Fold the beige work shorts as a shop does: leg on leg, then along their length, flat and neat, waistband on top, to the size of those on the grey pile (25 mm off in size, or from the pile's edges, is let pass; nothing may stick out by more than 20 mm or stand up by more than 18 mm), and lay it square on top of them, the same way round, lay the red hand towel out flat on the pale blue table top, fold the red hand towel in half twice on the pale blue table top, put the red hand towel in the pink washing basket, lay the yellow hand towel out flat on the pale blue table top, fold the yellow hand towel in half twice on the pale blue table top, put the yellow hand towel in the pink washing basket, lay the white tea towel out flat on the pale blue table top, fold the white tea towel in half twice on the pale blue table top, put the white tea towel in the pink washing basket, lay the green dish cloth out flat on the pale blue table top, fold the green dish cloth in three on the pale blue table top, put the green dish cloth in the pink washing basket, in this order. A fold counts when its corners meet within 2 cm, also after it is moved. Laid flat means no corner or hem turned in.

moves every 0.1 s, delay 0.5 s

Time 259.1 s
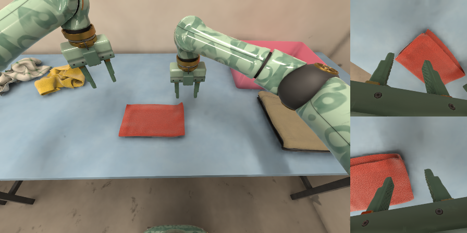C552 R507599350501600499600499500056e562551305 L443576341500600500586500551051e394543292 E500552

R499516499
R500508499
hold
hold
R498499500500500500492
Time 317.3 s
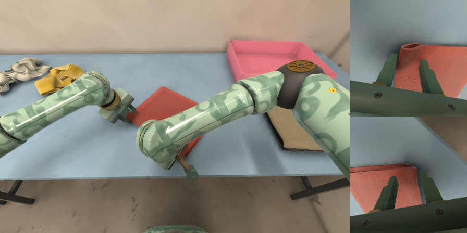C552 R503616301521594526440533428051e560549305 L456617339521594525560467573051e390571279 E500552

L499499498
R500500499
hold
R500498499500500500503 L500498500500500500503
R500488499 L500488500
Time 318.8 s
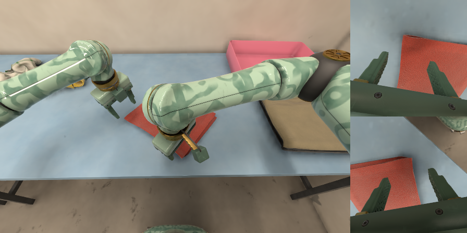C552 R501600298508599511442514420067e568543305 L454601337509599511558486580070e392557288 E500552

R503495513498484500500e506509498 L506495496499483500500
R503495515498483500500e506511498 L507495496499483500500
R504495516498483499500e505509498 L508495496498483500500
R504496518498483499500 L508495496498483500500
R504496520498483500500 L509496495498483499500
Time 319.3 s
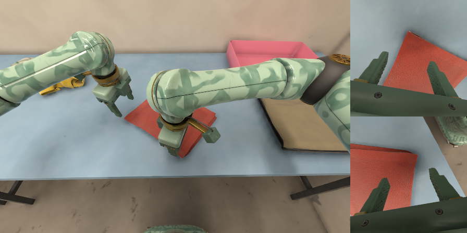C552 R501597302505599510467511406070e570545305 L456598336506599510534489594070e393553289 E500552

R505497522499484500500 L511496494499483499500
R505497524499484499500 L511496494499483500500
R505497526498483499500 L512497493498484500500
R506497527498483500500 L512497493498484500500
R507498529499483500500e497511498 L513497493498483500500
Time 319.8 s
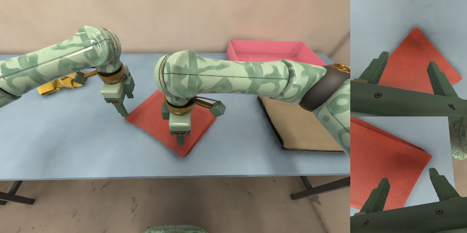C552 R503595311503600507501507400070e573550304 L460596334503600508499492600070e396548292 E500552

R507498530499483500500e494511499 L514497493498483500500
R507498532499483499500e491509500 L515498492498483499500
R507499534499483499500 L516499492499483499500
R507498536499483500500 L517498491499483500500
R508498538499483500500 L517498491498483500500
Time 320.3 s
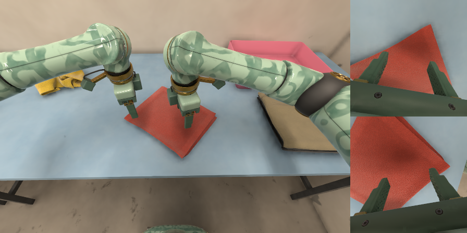C552 R506593325501600505531504405070e573554303 L466594330501600506469495595070e400543295 E500552

R508499539498483499500 L518498491498483500500e514496506
R508499539499484499500 L518499491498484500500
R507499532499487500500 L515499492499487499500
R506499523500490500500 L511499494499491499500
R502499513 L506500496500495500500
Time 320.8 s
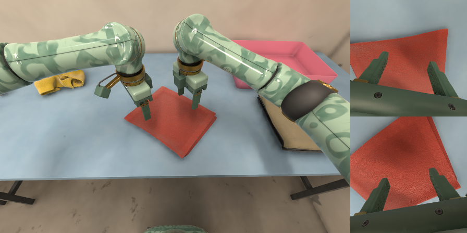C552 R510592343500600502559502419070e566557303 L474593326500600503441498580070e407539299 E500552

hold
L500499499500500500500
hold
R500499499
L500500500
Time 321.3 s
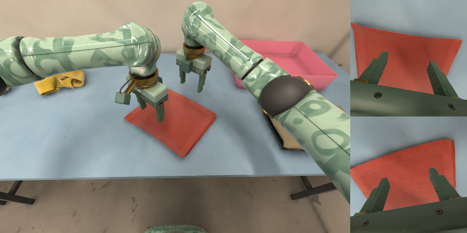C552 R514592360500600499577499436070e555554304 L481593323500600500423500564070e412537301 E500552

R500500500 L500501500
R498507501 L500506500
R496515501 L500513500
R494525502 L499522500
R492533504 L499527501
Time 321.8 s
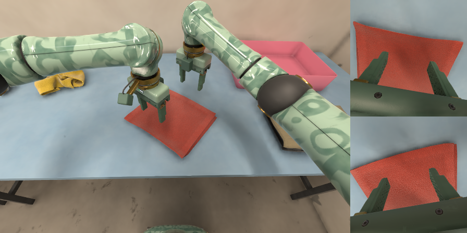C552 R513592361500600500577500436070e555554304 L482593322500600500423500564070e412537301 E500552

R491536505500499500500 L499530500
R491535504 L499530500
R493528503500500500500 L499524500
R495520503 L500517500
R497510501 L500509500
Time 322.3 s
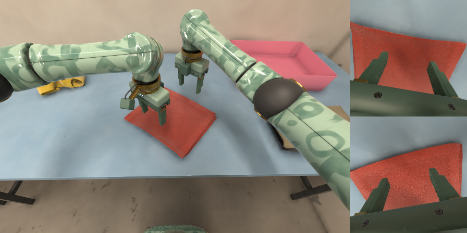C552 R511600362500600500577500436070e551558303 L481600323500600500423500564070e412543301 E500552

hold
R500499500
hold
hold
hold
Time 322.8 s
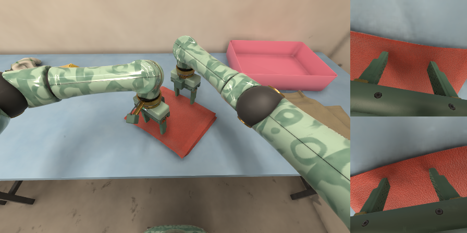C552 R508616364500600500577499436070e543559301 L481613323500600500423500564070e412551300 E500552

hold
R500500499
R500501499
hold
R500501500
hold
R500500499
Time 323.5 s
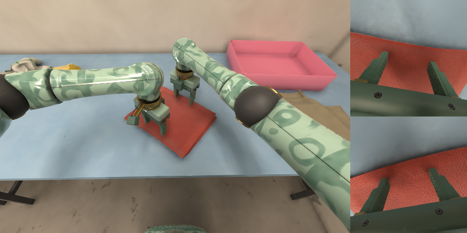C552 R508616364500600500577500436070e543559301 L481613323500600500423500564070e412551300 E500552

R500500499
R500501499
R500501500
R500501500
hold
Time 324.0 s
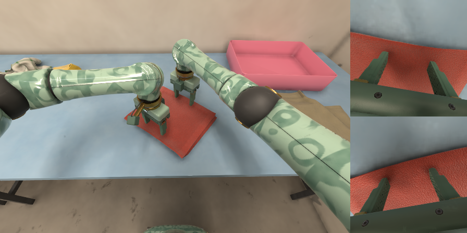C552 R508617364500600500577500436070e543559301 L481613323500600500423500564070e412551300 E500552

R500500499
R500501499
hold
R500501499
R500501499500500500497
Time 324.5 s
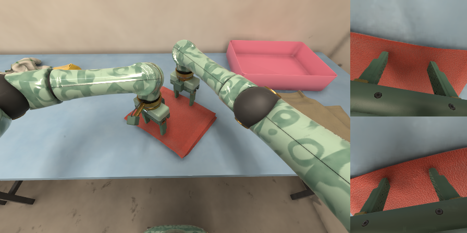C552 R508617364500600500577500436070e542559301 L481613323500600500423500564070e412551300 E500552

R500501500500500500496
R500499500
hold
hold
hold
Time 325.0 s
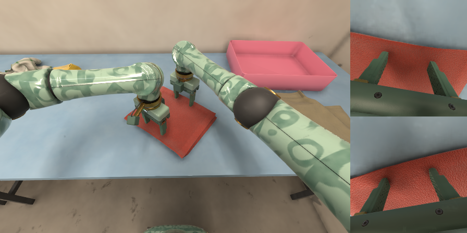C552 R508618364500600500577500436068e542560301 L481613323500600500423500564070e412551300 E500552

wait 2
R502499498
R503499497
R503500497
R503500498
R503499498
R503499497
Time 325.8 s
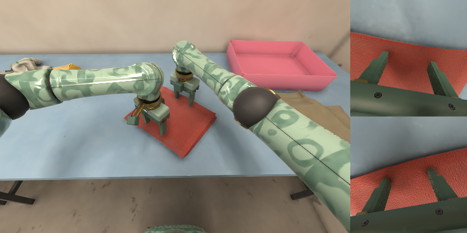C552 R508618364500600500577500436066e543560301 L481613323500600500423500564070e412551300 E500552

R503500497
R502500497
hold
hold
hold
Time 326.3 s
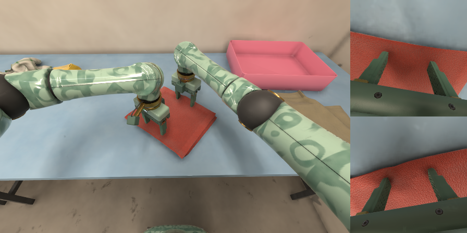C552 R509618363500600500577500436067e546562301 L481613323500600500423500564070e412551300 E500552

hold
hold
L500510499
L501519499
L501515499
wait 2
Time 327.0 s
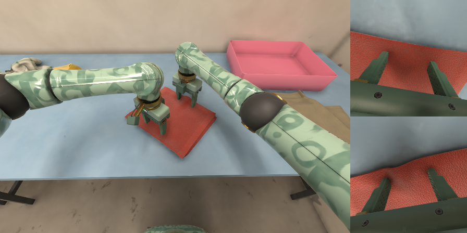C552 R510618362500600500577500436067e548563301 L481613323500600500423500564070e412551300 E500552

hold
L500500499500500501500
hold
hold
hold
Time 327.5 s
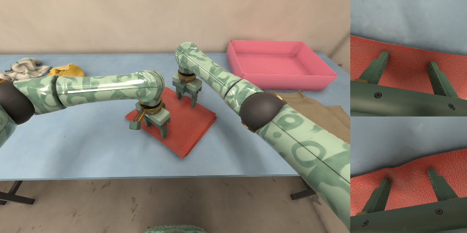C552 R510618362500600500577500436067e548563301 L482619323500600500423500564070e413554300 E500552

L500499500
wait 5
R501501499 L500501499
R501503499 L500502499
R500504499 L500503499
R500504499 L500504500
R500504499 L500504500
L500504500
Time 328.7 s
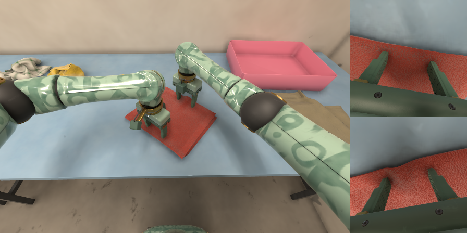C552 R510618362500600500577500436066e548563301 L482619323500600500423500564070e413554300 E500552

hold
R500504499
hold
L500503500
hold
